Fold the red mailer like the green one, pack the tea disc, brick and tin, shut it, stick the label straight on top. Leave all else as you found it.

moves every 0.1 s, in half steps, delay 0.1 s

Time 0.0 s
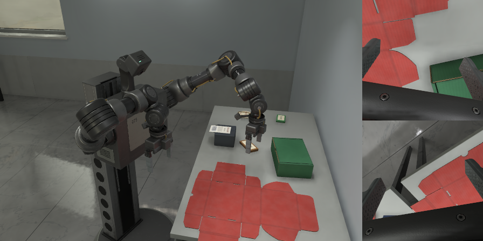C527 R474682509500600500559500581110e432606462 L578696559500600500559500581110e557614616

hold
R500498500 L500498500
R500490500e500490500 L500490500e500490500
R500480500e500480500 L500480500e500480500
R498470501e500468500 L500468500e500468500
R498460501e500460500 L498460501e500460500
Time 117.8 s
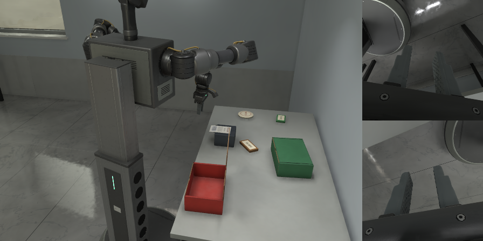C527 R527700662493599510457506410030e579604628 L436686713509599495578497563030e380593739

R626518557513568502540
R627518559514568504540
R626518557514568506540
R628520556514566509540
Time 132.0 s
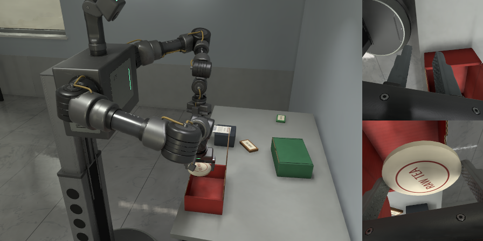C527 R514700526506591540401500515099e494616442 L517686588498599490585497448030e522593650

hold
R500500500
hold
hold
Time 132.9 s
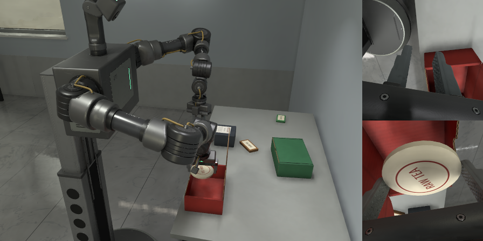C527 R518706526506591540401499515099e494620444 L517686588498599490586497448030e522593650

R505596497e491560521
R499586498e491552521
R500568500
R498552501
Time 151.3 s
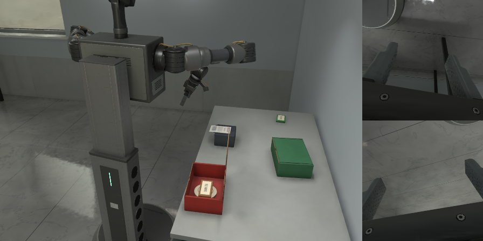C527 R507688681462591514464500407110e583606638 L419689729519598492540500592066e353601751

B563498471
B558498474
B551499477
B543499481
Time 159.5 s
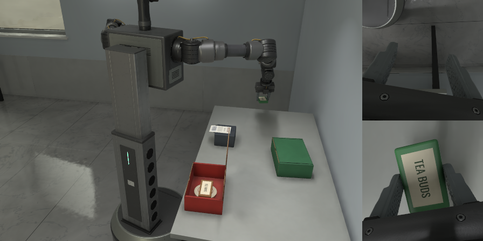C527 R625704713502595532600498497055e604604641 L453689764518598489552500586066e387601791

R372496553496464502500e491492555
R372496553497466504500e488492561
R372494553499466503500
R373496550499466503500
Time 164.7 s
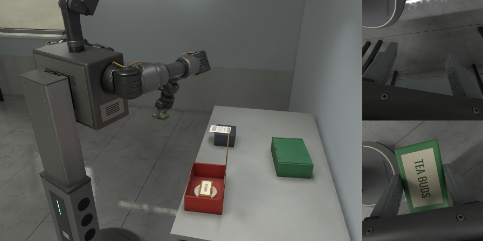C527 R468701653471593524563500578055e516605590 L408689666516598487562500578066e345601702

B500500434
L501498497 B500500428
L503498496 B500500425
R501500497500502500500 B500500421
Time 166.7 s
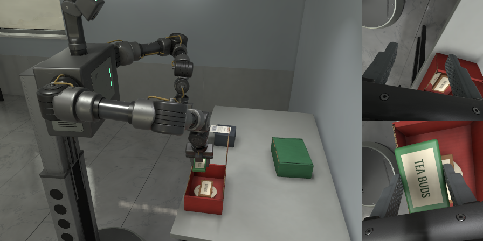C527 R515701530506593537599500483055e483605457 L497689590497598480599500485066e497601660

B500500487
R500500504500498500500 L499500503
hold
hold
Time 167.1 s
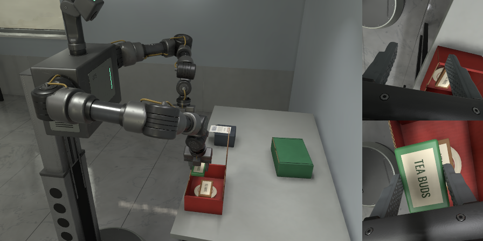C527 R514701526507593537598500480055e480605455 L498689586496598480598500482066e499601658

hold
R499498498
hold
hold
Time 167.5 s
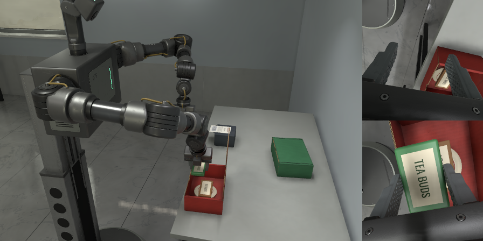C527 R514701527507593537598500481055e481605455 L498689587496598480598500482066e499601658

hold
R523534497
R541570492500502500500
R543598491
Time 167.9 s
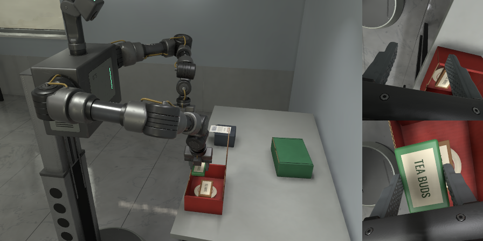C527 R515702526507593537598500481055e481606455 L498689587496598480598500482066e499601658

R528594494499502498500
R512580498
R503556501
R498530501
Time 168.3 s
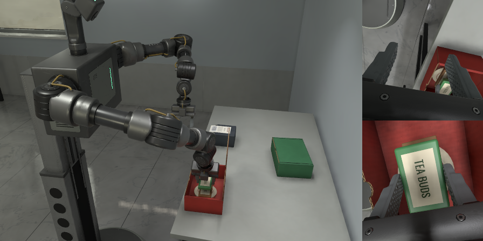C527 R521720525507593537598500480055e481619462 L498689587496598480598500482066e499601658

R499512498
hold
hold
hold
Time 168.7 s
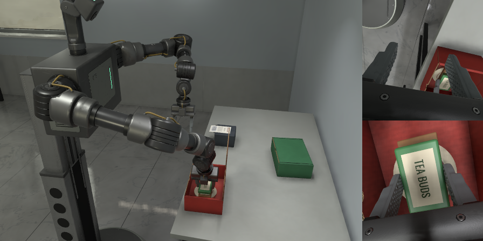C527 R521724525508593537598500480055e481622463 L498689587496598480598500482066e499601658

R498500501500500500513
hold
hold
hold
hold
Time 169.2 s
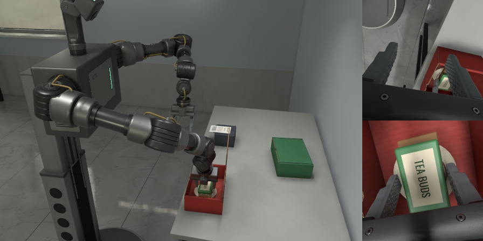C527 R521724525508593537598500480068e481622463 L498689587496598480598500482066e499601658

hold
R497476499
R494436501
R487406493
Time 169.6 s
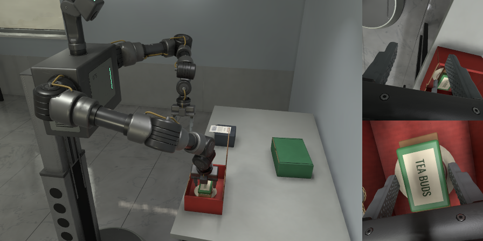C527 R521721525508593537598500480068e481622463 L498689587496598480598500482066e499601658

R478402480
R469416451
R460436422
R453452400
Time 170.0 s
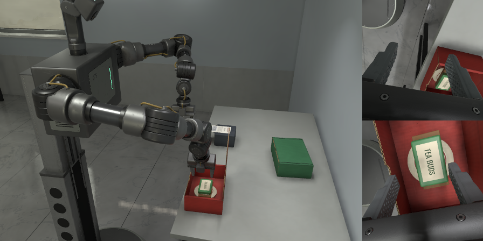C527 R516704519508593536598499480068e480609453 L498689587496598479598500482066e499601658

R448458391e450452398
R447460390
R447458390
R447458390
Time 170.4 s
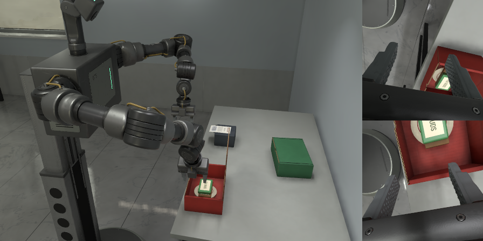C527 R507696499508593537598499480068e470599433 L498689586496598480598500482066e499601658

R447458390
R457468412
R476484452
hold
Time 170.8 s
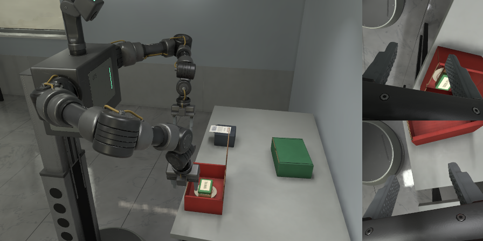C527 R497688480508593537598499480068e456593416 L498689586496598480598500482066e499601658

R501500502
hold
hold
hold
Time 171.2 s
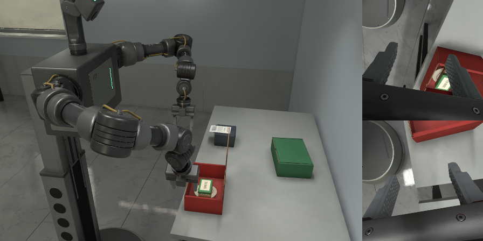C527 R497688480508593537598500480068e454593415 L498689587496598480598500482066e499601658

R498500496
R501500497
hold
hold
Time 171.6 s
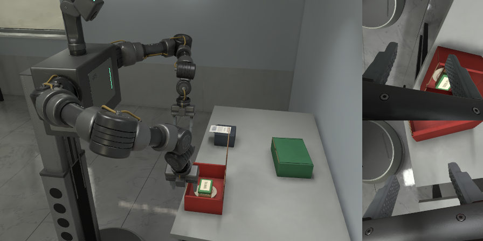C527 R497688479508593537598500480068e454593415 L498689586496598480598500482066e499601658

hold
hold
R535486481484500504495 L516496496502532495495
R572474466468498508500 L533492494503562489500
R599462456458498511500e577434601 L546490493503582485500
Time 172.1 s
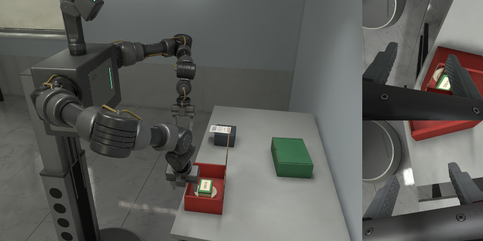C527 R499688478507594534598500480068e456592416 L498688586496598480597499477066e499601658

R600464458457500512495e578446615 L549492494504584486495
R596466464459500508500e571470616 L546490493502584487500
R591476476464500508495e566492619 L544488490501586486495
R582500506475500504500e563522618 L543490491501586486500
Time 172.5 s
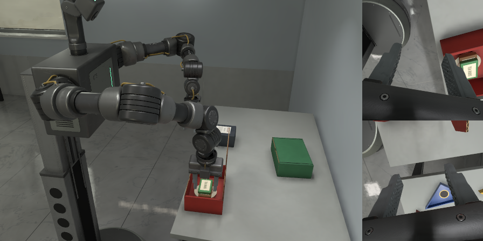C527 R517681470500600508598502480058e470582436 L507687585495599484570492429056e502598652

R574522537488500502495e554534614 L545490491504586486495
R548526538e534530575 L546490493505586488500
R524512519497498499495e514516535 L545490491503584489495
L545488491504584491500
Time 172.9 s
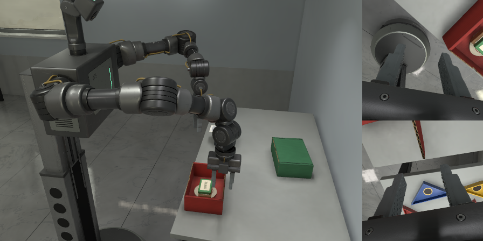C527 R531683474497600498598503480048e480587456 L516685583496599489519490402046e505594646

R496500497499500498495 L542488489504586491495
L543488491502586492500e509472461
R500500500500500500497 L545490491503584494500
L548490492503586494500
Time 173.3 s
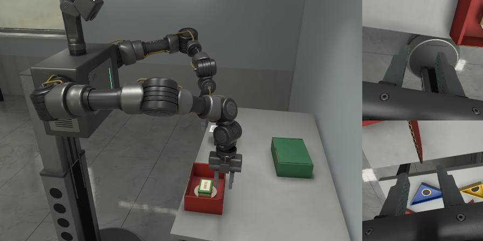C527 R532683474498600497598502480035e480587457 L526682581496600494457493410036e507588636

R501500502 L545490491504586495500
L545490491503586496500
L545488491504586498500
L549488490505594497500
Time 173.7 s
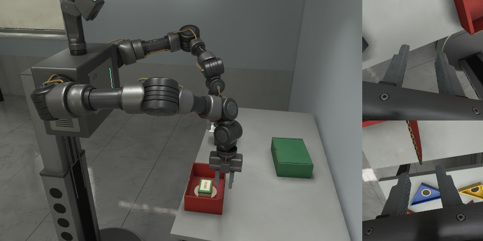C527 R532683474497600497598502480035e480587457 L534681580497600497419496441036e508585630

L553490485505598497500
L552496479504588498500
L547504473504570500500e505510434
L541518453502544499500e506526426
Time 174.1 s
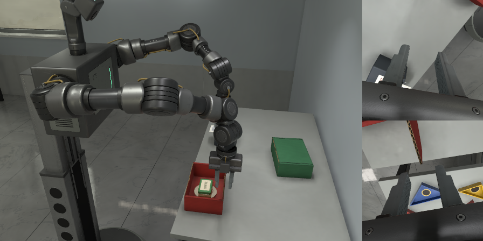C527 R532683474497600497598502480035e480587457 L544679577498600502400498499036e509582618

L535528438502524499500e505542416
L524522451
L510512476
hold
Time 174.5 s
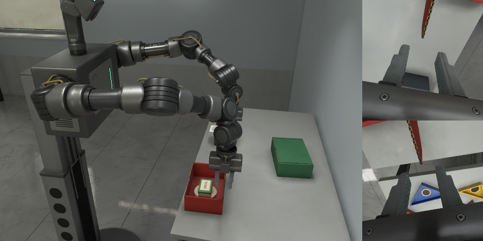C527 R532683474497600497598502480035e480588457 L550683567498600504402497520036e510588603

hold
hold
hold
hold
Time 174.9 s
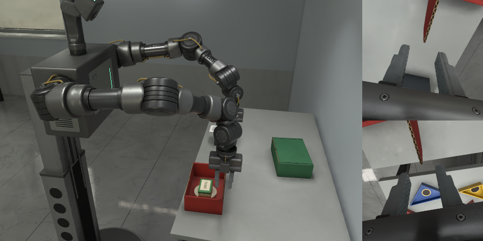C527 R532683474497600497598502480035e480588457 L551683567499600504402498520036e509588603

R501502497 L500500496
hold
hold
L500500500
